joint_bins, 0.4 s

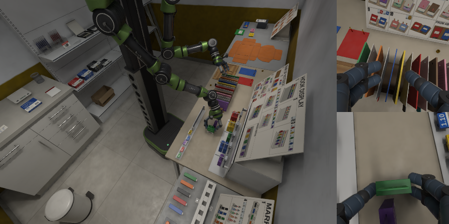R joints -34 27 38 -54 -46 -132, 579 -31 60, 8 -44 -90, -99 -17 0, 44, tips 0 -30 145, 12 31 146, -12 31 147. L joints 46 -17 112 53 -84 48, 430 400 215, 60 22 -77, 34 -94 0, 36, tips 0 27 145, 12 -26 147, -12 -26 147. Torso joints 839. Base. Camera 825 -608 996, -49 41 -77, 74 66 -12

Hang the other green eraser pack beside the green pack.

134 108 197 166 95 99 60 128 128 128 128 128 128 128 128 128 128 128 128 128 128 128 73 128 128 128 128 128 128 128 128 128 128 128 128 128
